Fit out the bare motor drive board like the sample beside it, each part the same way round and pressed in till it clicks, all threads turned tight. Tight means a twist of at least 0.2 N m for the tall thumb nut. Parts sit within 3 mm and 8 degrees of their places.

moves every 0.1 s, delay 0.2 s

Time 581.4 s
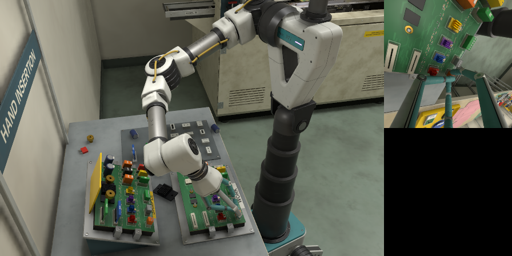C538 R528710419552586503585448510016t500515689i511507700m488509701e475640504

Ri505502499m495502500
Ri505502499m494502500
Ri503501500m497501500
Ri501500501m501499500
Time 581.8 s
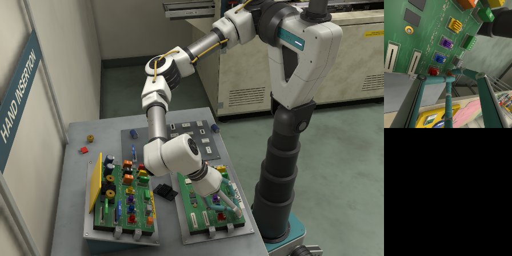C538 R528710419552586503585448510021t500515689i515509700m485510701e475640504

Ri499500501m503499500
hold
hold
hold
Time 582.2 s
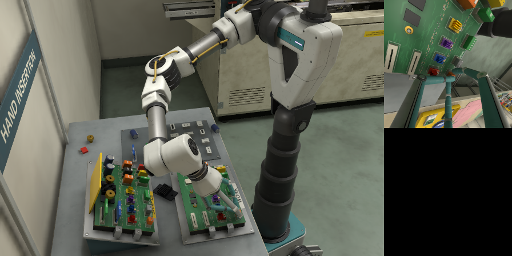C538 R528710419552586503585448510022t500515689i516510701m485510701e475640504

R502501499
R502504499
R502506500
R501507500t500499501
R501507500t500496503
R501508500t500492505
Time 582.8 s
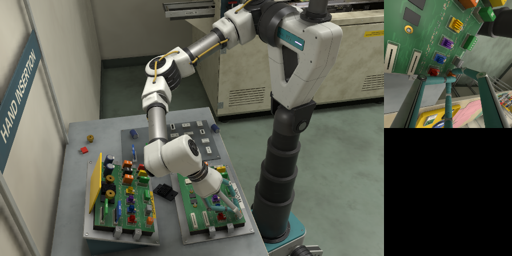C538 R529711419552586503585448510023t500517688i516510701m485510701e476641504

R502507500t500487508
Rt500481510
Rt500478511
Rt500476512
